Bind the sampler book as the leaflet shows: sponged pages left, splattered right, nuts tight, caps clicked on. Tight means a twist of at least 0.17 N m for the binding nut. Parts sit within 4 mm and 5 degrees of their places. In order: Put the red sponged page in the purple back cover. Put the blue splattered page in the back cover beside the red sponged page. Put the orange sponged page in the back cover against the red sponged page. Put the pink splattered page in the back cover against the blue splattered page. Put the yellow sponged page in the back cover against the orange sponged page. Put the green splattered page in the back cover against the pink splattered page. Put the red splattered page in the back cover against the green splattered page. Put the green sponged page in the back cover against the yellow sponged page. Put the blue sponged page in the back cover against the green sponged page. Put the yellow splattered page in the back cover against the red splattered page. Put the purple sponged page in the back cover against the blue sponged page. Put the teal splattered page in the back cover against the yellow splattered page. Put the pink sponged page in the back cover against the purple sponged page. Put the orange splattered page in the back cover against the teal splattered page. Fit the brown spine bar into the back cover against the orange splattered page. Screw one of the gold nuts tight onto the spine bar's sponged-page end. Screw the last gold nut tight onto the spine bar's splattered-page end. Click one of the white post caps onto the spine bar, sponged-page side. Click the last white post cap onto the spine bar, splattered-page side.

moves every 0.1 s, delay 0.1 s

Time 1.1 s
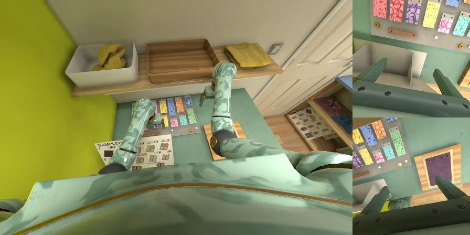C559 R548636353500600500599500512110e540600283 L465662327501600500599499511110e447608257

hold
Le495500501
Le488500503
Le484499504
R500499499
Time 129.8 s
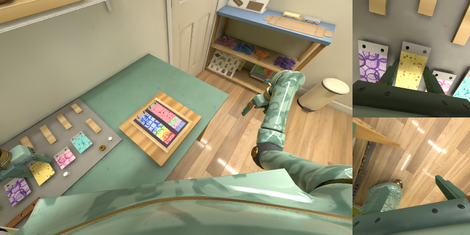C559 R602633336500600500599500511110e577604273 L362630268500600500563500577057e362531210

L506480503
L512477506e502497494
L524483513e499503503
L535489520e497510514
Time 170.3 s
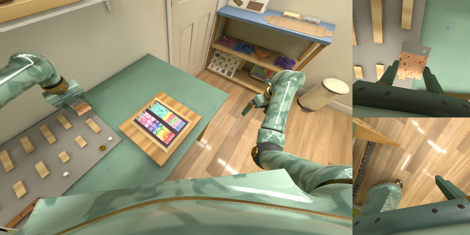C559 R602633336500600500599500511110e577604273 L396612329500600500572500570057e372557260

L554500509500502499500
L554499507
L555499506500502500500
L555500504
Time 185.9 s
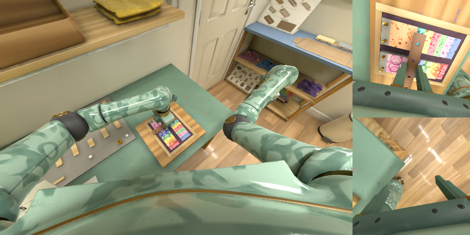C559 R601633344500600500599500512110e551592294 L486639322500600499563500422023e419580289

L507500503
L501499501
hold
hold
hold
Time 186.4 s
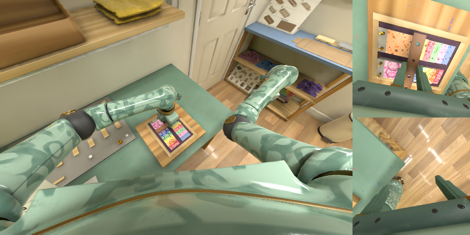C559 R601633344500600500599500512110e551592294 L489639323500600500563500422023e424580290

L500500499
hold
hold
L500500499
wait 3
L496500505
L491500511
L486501517
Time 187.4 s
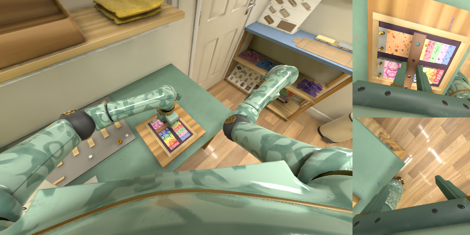C559 R601633344500600500599500512110e551592294 L489640324500600500563500422023e424580290

L483501521
L481501523
L482501522
L485500518
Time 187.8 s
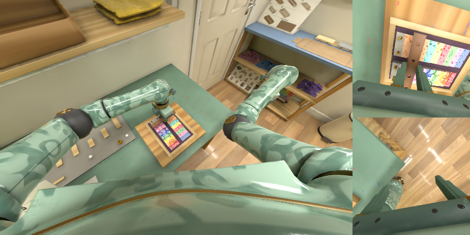C559 R601633344500600500599500512110e551592294 L482640333500600500563500422023e422578291

L489500513
L494500506
hold
hold
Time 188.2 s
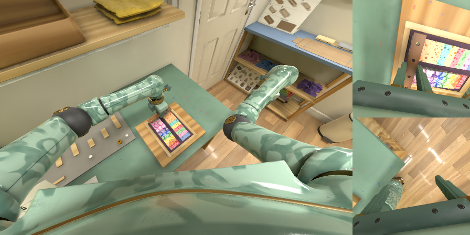C559 R601633344500600500599500512110e551592294 L477641338500600500563500422023e422577291

hold
L501500500
L501501500
L500502500
L500504499
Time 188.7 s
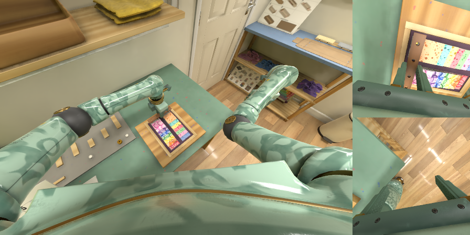C559 R601633344500600500599500512110e551592294 L477641339500600500563500422023e422577291

L500504499
L500505500
L500505500
L500505499
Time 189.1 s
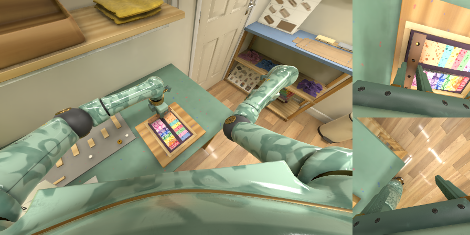C559 R601633344500600500599500512110e551592294 L477643339500600500563500422023e423578291

L500505499
L500506499
L500505499
L500504500
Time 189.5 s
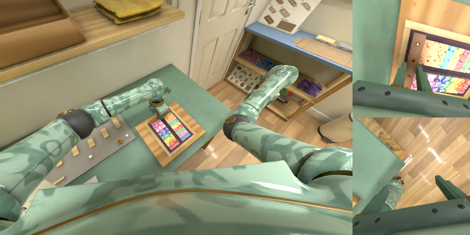C559 R601633344500600500599500512110e551592294 L477646339500600500563500422023e423579290

L500505500
L500504500
L500502499
hold
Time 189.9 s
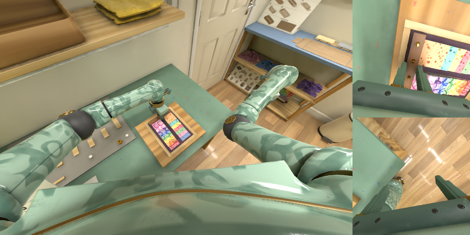C559 R601633344500600500599500512110e551592294 L477647339501600500563500422023e424580290

hold
L500500500500500500500
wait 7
L500500500500500500510
L500500500500500500508
hold
